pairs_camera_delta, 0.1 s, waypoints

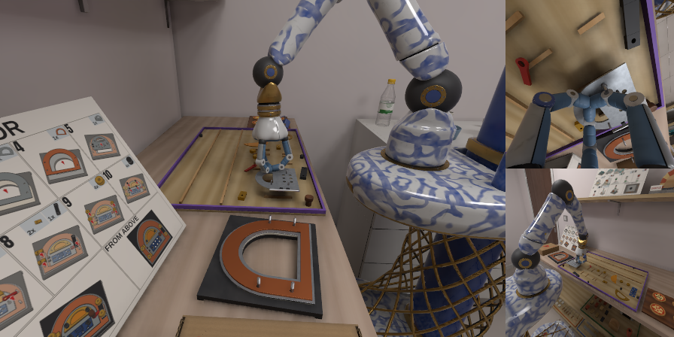R 49 8 710, 5 95 30, 44 25 -86, 0, tips 0 -7 132, 6 4 131, -7 4 132. Base. Camera 348, 1 -91 -42

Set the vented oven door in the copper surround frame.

position x=+0 y=-5 z=-1 rotation rx=-0.3 ry=+0.2 rz=-0.3 grip=+1 thumb thumb_x=+0 thumb_y=+11 thumb_z=-9 index index_x=-15 index_y=-8 index_z=-13 middle middle_x=+16 middle_y=-10 middle_z=-15 | base forward=+0 left=-1 turn_left=+0.0
